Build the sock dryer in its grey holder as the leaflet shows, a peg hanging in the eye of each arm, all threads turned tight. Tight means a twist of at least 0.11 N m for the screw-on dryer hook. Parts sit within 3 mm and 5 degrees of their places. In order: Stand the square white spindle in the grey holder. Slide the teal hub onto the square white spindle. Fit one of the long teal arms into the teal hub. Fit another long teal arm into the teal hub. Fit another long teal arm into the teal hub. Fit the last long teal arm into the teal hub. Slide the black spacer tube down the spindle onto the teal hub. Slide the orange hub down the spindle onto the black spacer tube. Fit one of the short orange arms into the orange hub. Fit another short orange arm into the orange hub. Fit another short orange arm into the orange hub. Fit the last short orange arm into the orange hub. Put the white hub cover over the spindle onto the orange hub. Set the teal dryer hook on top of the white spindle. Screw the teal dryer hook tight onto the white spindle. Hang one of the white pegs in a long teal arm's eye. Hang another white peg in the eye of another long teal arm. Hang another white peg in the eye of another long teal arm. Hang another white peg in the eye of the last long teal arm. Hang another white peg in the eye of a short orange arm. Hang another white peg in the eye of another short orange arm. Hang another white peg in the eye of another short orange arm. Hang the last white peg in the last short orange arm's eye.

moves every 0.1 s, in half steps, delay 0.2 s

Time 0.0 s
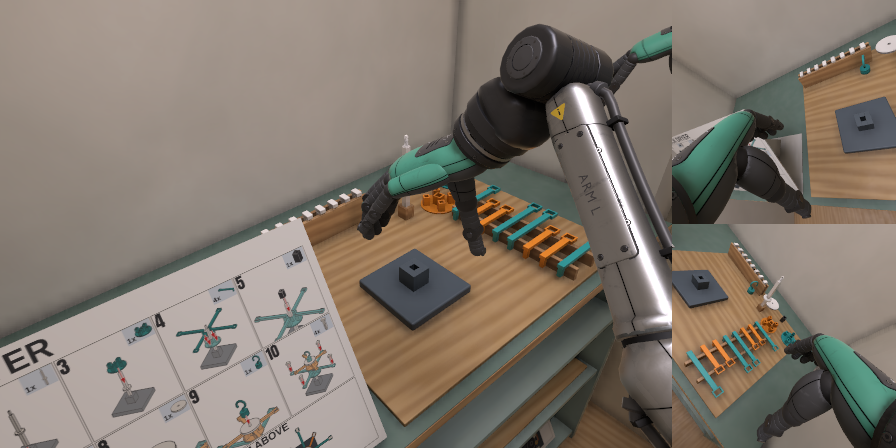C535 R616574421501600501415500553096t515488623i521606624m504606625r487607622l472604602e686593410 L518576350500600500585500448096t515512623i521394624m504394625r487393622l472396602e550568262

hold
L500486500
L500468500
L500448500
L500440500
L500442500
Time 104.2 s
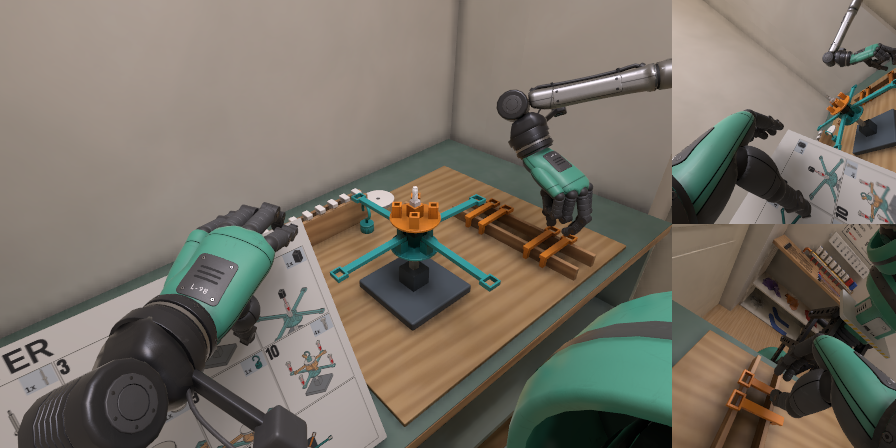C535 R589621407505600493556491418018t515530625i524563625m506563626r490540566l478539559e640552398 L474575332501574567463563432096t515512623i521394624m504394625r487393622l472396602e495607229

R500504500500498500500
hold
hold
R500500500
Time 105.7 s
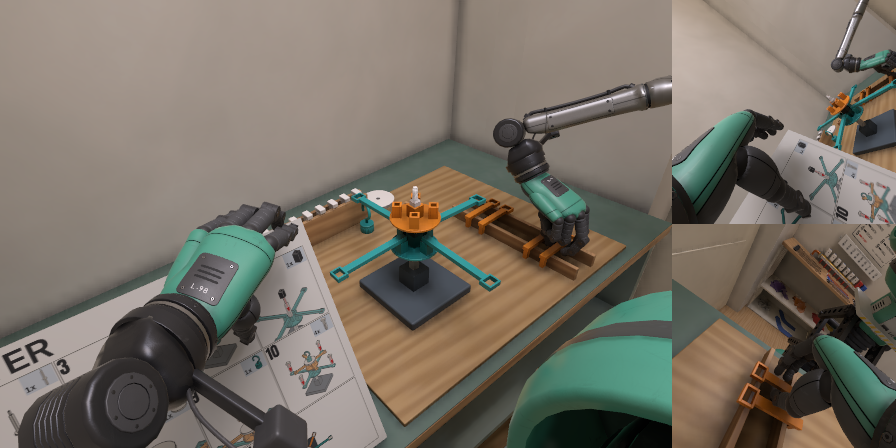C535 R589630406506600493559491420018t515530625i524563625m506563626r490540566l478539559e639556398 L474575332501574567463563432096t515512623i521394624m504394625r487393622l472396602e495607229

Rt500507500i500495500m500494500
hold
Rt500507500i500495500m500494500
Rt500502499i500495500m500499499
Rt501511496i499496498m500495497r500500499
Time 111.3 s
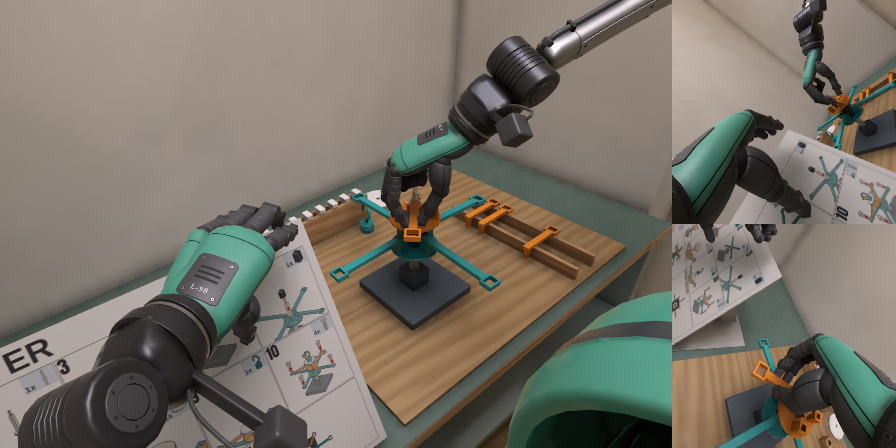C535 R518587374494600501401494516006t515537624i524558625m506558625r490542556l478542551e624515389 L474575332501574567463563432096t515512623i521394624m504394625r487393622l472396602e495607230

R503522499500498500500
R502514501500498500500t502525490r500501499
R500508500
R500504500
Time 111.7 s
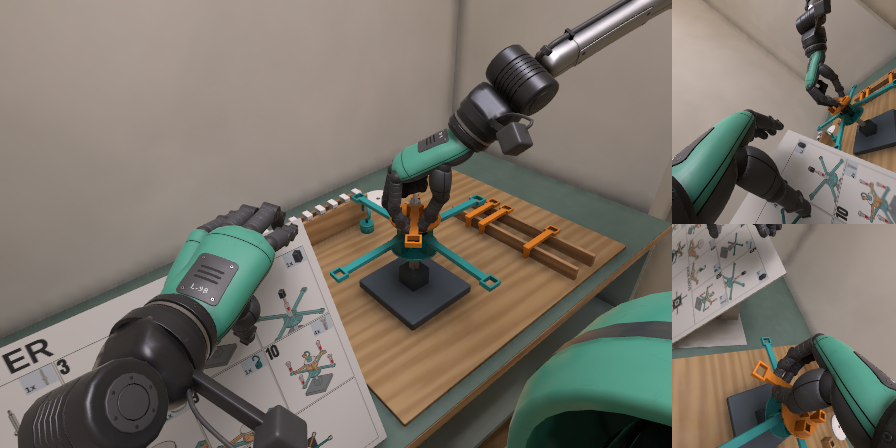C535 R519590374494600501401494515006t515537624i524558625m506558625r490542556l478542551e623516390 L474575332501574567463563432096t515512623i521394624m504394625r487393622l472396602e495607230

hold
hold
hold
Rt501513496i499494498m500494497
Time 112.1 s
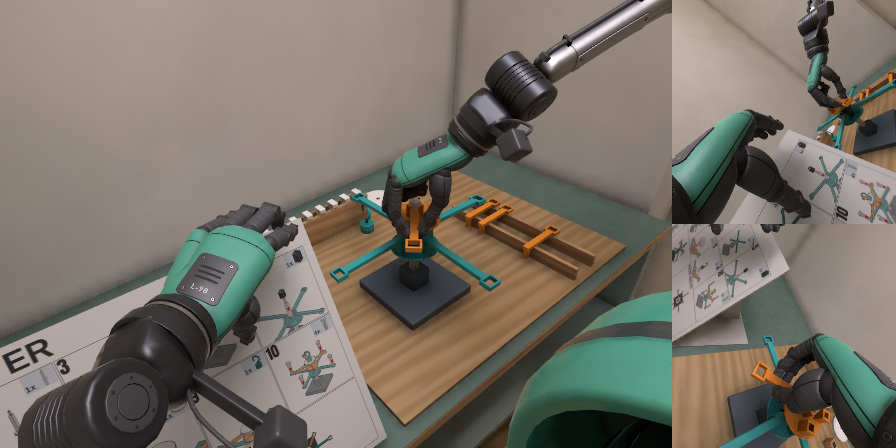C535 R519591374494600501401494514006t515537624i524558625m506558625r490543556l478542551e623517390 L474575332501574567463563432096t515512623i521394624m504394625r487393622l472396602e495607230

Rt501500500i500499500m500499500
Rt500499500i500501500m500501500
Rt500499500i500502500m500502500
Rt500499500i500503500m500503500
Rt500498500i500503500m500503500
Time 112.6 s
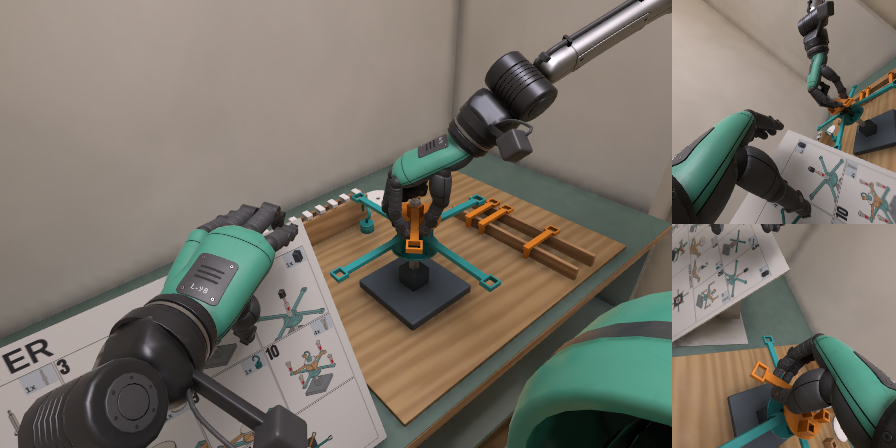C535 R519591374494600501401494514010t515534625i524559625m507559625r490543556l478542551e623517390 L474575332501574567463563432096t515512623i521394624m504394625r487393622l472396602e495607230

Rt500497499i500503500m500503500
Rt500497500r500499502l500499501
Rt500498500i500500501r500498506l501498505
Rt500499500i500499500r500499504l500498504
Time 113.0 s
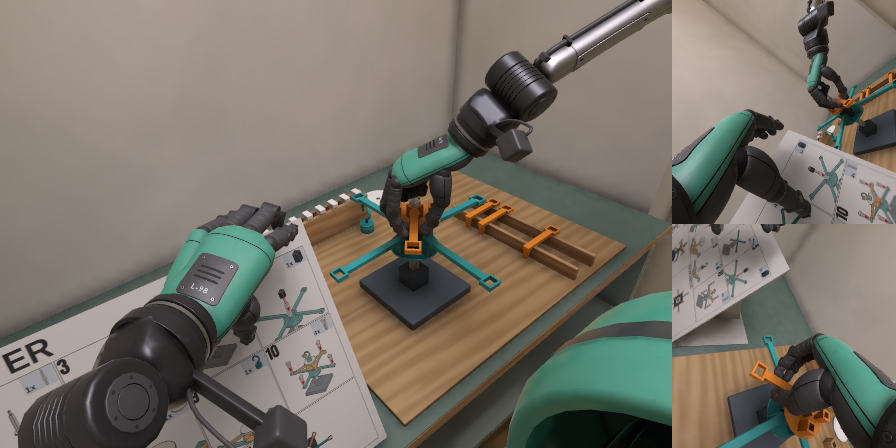C535 R519591374494600501401494514016t515532624i524563625m507562625r490543556l478542551e623517390 L474575332501574567463563432096t515512623i521394624m504394625r487393622l472396602e495607230

R500488500i500499500r500498504l501498504
R502466501r500499505l500499504
R514456509500504500500i500501500
R536464520500512500500r500501503e545488489
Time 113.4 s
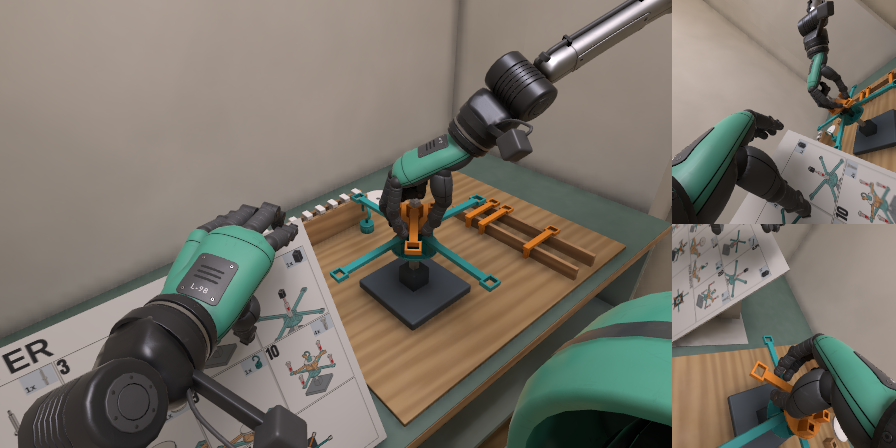C535 R518590374494600501401494514017t515531624i524562625m507563625r490540561l478539555e624516390 L474575332501574567463563432096t515512623i521394624m504394625r487393622l472396602e495607230

R563486534500522500500r500500502l501500502e566494489
R585504550502530501500e589522496
R598516556500536500500e601554504
R601526559500538500500e607580506
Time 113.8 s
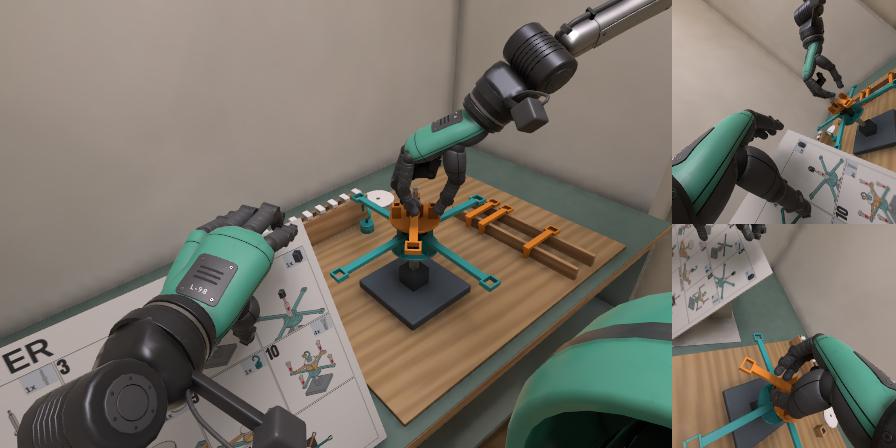C535 R527584378494600502403494524017t515531624i524563625m507563625r490540565l479539559e637516388 L474575332501574567463563432096t515512623i521394624m504394625r487393622l472396602e495607230

R599532558500536500500e605594499
R597540558502536501500e597592486
R594550555503534499500e587592477
R590558553503532499500
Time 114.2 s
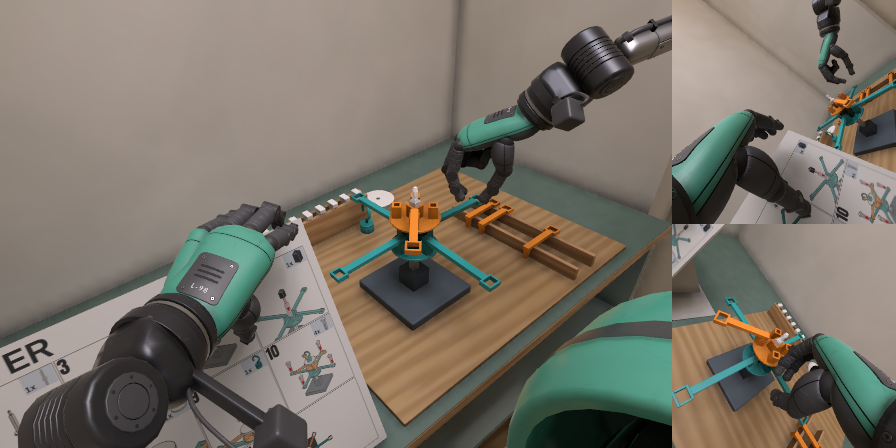C535 R547590390493600503412492548018t515531624i524563625m507563625r490540566l479539560e658534388 L474575332501574567463563432096t515512623i521394624m504394625r487393622l472396602e495607230

R587568550501530498500
R583572549501528498500
R580576546501526498500
R580576546502526501500
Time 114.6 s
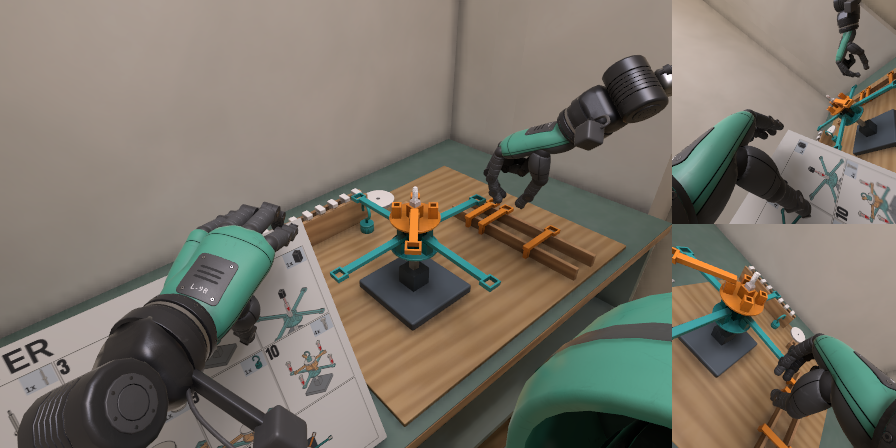C535 R565602401494600505425492566018t515531624i524563625m507563625r490540566l479539560e673550380 L474575332501574567463563432096t515512623i521394624m504394625r487393622l472396602e494607230

R573572542502526501500
R562562536503522499500e527518467
R542546526501516498500e514504483
R523528513e508496494
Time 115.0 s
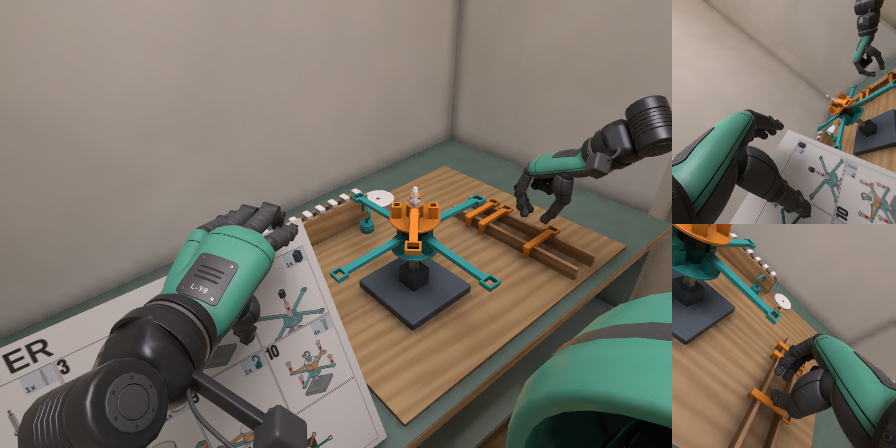C535 R580616410495600507438491578018t515531624i524563625m507563625r490540566l479539560e681558370 L474575332501574567463563432096t515512623i521394624m504394625r487393622l472396602e494607230

R507516504
R500508500
hold
hold
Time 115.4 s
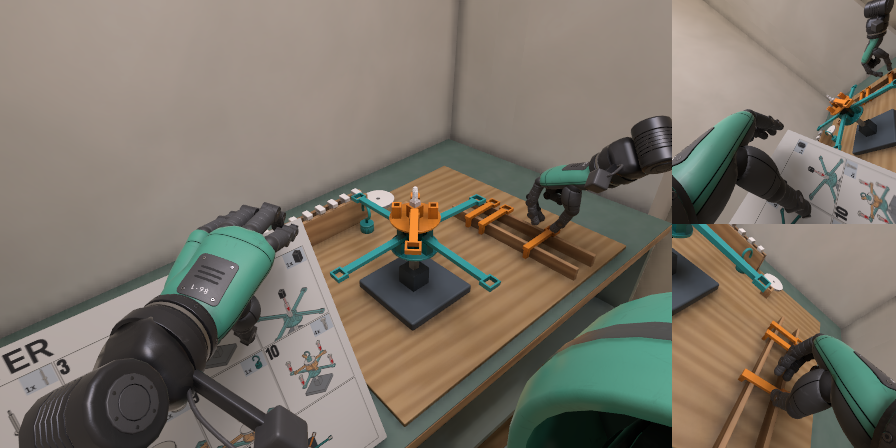C535 R584622412496600507442491581018t515531624i524563625m507563625r490540566l479539560e682557370 L474575332501574567463563432096t515512623i521394624m504394625r487393622l472396602e494607230

hold
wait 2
R498500499
hold
hold
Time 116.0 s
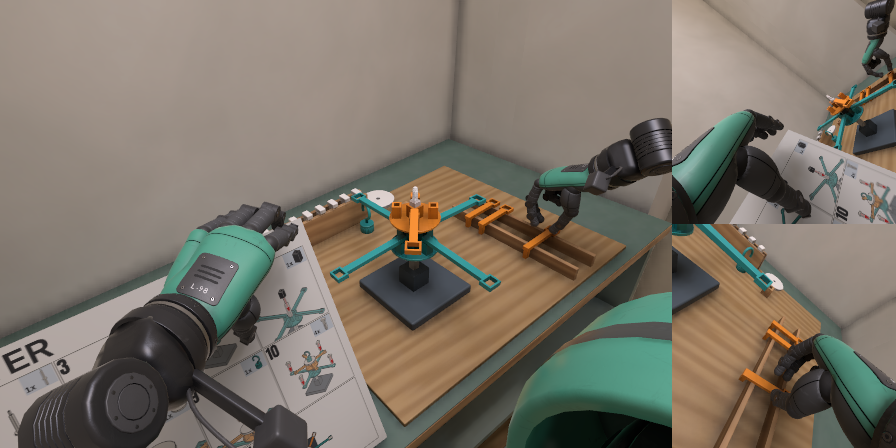C535 R584622412496600508442491581018t515531624i524563625m507563625r490540566l479539560e682557370 L474575332501574567463563432096t515512623i521394624m504394625r487393622l472396602e494607230

hold
R499516502
R501532503
R501538503
R499528502
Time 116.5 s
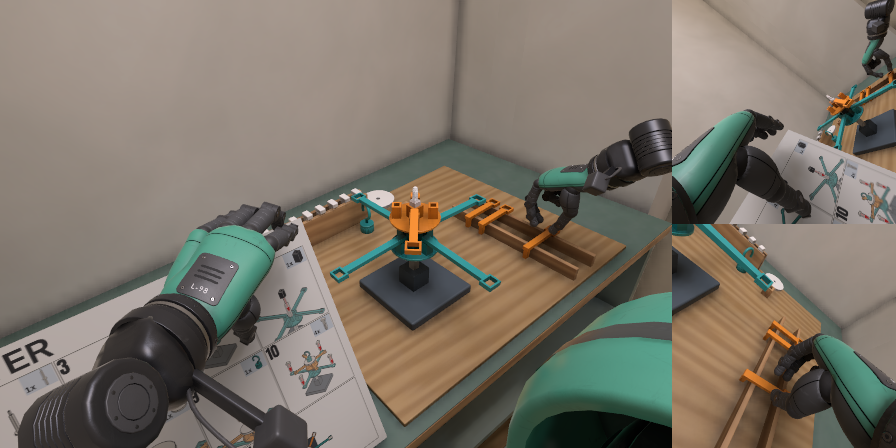C535 R584624412496600507442492581018t515531624i524563625m507563625r490540566l479539560e681557371 L474575332501574567463563432096t515512623i521394624m504394625r487393622l472396602e494607230

R498516499
R500506500
hold
hold
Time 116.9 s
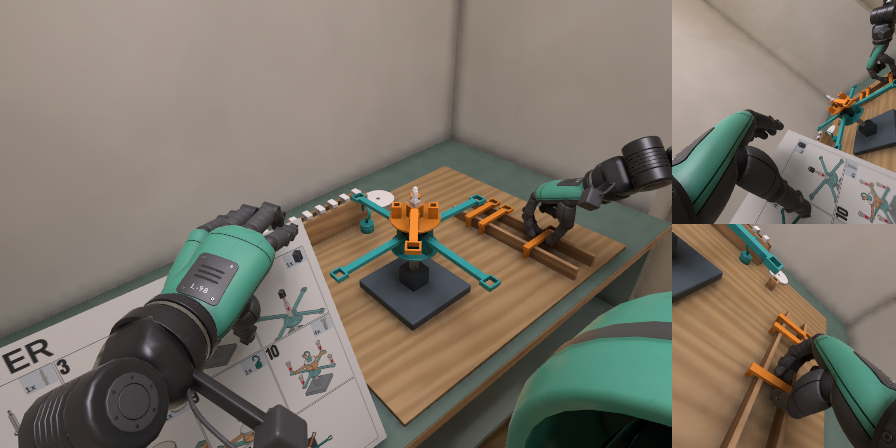C535 R584629413496600507442492581018t515531624i524563625m507563625r490540566l479539560e680557372 L474575332501574567463563432096t515512623i521394624m504394625r487393622l472396602e494607230

hold
Rt500505500i500495500m500495500
hold
Rt500505500i500495500m500495500
Ri500495500m500494500
